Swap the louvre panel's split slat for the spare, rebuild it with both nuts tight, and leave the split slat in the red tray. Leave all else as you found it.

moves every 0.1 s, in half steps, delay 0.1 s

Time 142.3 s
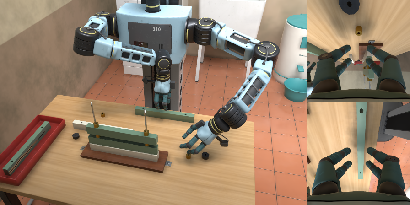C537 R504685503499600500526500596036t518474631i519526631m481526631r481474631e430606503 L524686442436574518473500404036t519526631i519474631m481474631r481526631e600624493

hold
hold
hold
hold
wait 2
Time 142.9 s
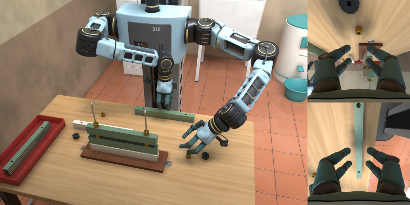C537 R505685504500600500526500596036t518474631i519526631m481526631r481474631e432607503 L524686442436574518473500404036t519526631i519474631m481474631r481526631e600624493

hold
R496514500
R498530502e510504499
R498548502498500500500e510518497
R498556502e512524497
R498552504e508528497
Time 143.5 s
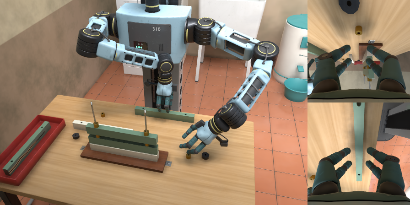C537 R505689504500600500526500596036t518474631i519526631m481526631r481474631e433608503 L524686442436574518473500404036t519526631i519474631m481474631r481526631e600624493

R498540504e510516499
R498522502e504510500
hold
R498502502
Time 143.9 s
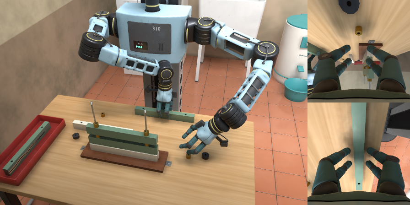C537 R505697504500600500527500596036t518474631i519526631m481526631r481474631e435612502 L524686442436574518473500404036t519526631i519474631m481474631r481526631e600623493

hold
hold
R500500504t500511500i500488500m500489500r500512500
R502502504500500498500
Rt500506500i500494500m500495500r500505500
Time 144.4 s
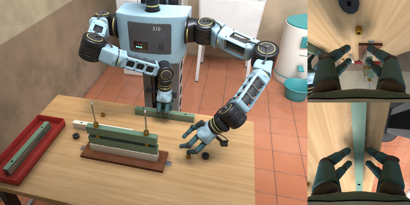C537 R505698504500600500526500596033t518476631i519525631m481524631r481476631e435612502 L524686442436574518473500404036t519526631i519474631m481474631r481526631e600624493

Rt500505498i500491497m500490497r500509497
Rt500512495i500480491m500480491r500519491
Rt500519491i500470484m500470484r500530484
R498498502m500471484
